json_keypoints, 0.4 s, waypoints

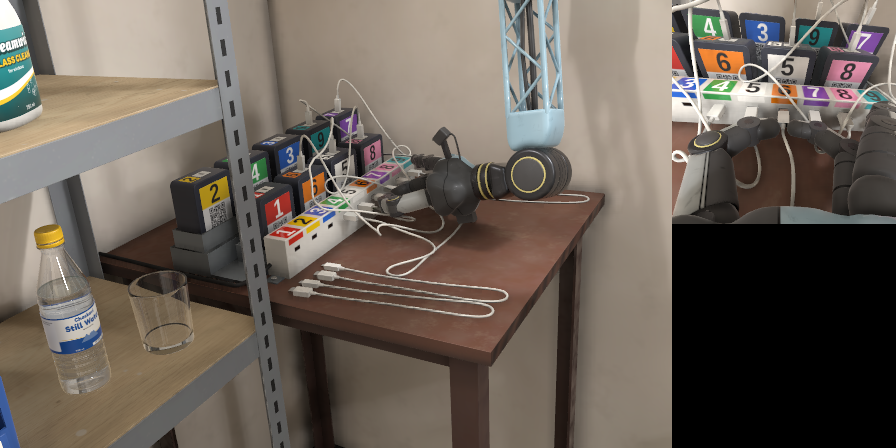R 653 -280 46, 96 -13 -26, -13 -99 3, 8, tips 0 -17 158, 30 117 164, 0 14 160, -30 126 156. Base. Camera 191 823 484, 43 -82 -37, -90 -43 -9
{"arm": {"points": [537.8, -264.9, 76.6, 654.6, -266.5, 45.4, 651.0, -294.4, 46.2], "thumb": [0.0, -17.3, 158.3], "index": [30.3, 116.8, 163.8], "middle": [0.0, 14.1, 160.4], "ring": [-30.3, 125.5, 155.6]}, "base": [0.0, 0.0, 0.000]}

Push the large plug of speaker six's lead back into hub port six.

{"arm": {"points": [546.1, -266.3, 76.3, 662.3, -272.5, 45.4, 659.7, -292.3, 46.0], "thumb": [0.0, -3.4, 149.5], "index": [30.3, 121.6, 159.1], "middle": [0.0, -8.7, 146.3], "ring": [-30.3, 125.6, 155.6]}, "base": [0.6, 0.0, 0.000]}
